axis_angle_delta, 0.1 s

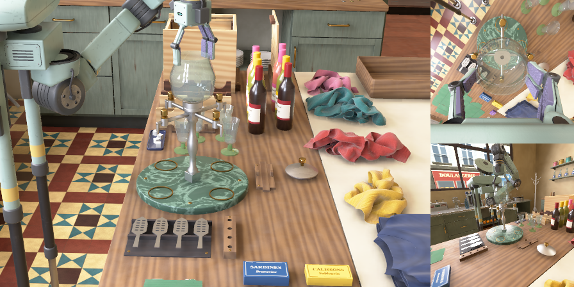R 602 -58 381, 0 0 -100, 74 67 0, 92. Base. Camera 671 -1638 858, 0 91 -42, 100 1 2

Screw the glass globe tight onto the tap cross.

position: 0.0 0.0 0.1; rotation: 0.00 0.00 1.00 3.0; gripper: 10.5
base: 0.0 0.0 0.0
